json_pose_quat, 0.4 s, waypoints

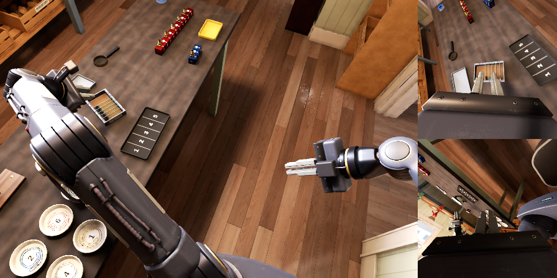R 369 78 241, -4 70 -71, -67 -54 -50, 5. L 417 708 155, 65 -5 -76, -47 -81 -35, 15. Camera 18 202 833, 50 13 -86, 36 -93 7
{"right": {"position": [0.369, 0.078, 0.241], "rotation": [0.348, -0.864, 0.327, 0.157], "gripper": 0.005}, "left": {"position": [0.417, 0.708, 0.155], "rotation": [0.083, -0.890, 0.295, -0.338], "gripper": 0.015}}

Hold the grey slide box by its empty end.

{"right": {"position": [0.348, 0.143, 0.233], "rotation": [0.333, -0.930, 0.125, 0.091], "gripper": 0.008}, "left": {"position": [0.469, 0.771, 0.105], "rotation": [0.115, -0.906, 0.265, -0.308]}}
